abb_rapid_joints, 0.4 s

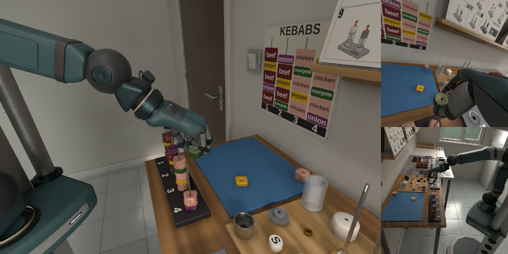R joints -27 -6 118 27 31, 479 245 172, -1 34 -94, 100 5 0, 18, tips 15 23 124, 15 68 125, 6 44 65. Torso joints 584. Base. Camera 654 -104 406, -42 81 -41, 90 43 -9
MoveAbsJ [-26.8,-5.9,117.6,26.8,30.8], vmax, fine, tool0;
g_MoveTo 17.8;
Set_thumb [15.0,23.1,124.3];
Set_index [15.2,68.1,125.5];
Set_middle [6.3,43.6,65.0];
Set_torso [584.2];
Set_base [0.0,0.0,0.0];

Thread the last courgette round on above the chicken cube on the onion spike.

MoveAbsJ [-25.3,-9.7,122.2,26.5,30.4], vmax, fine, tool0;
g_MoveTo 2.9;
Set_thumb [15.1,30.1,122.6];
Set_index [15.5,61.8,123.5];
Set_middle [6.3,43.7,64.9];
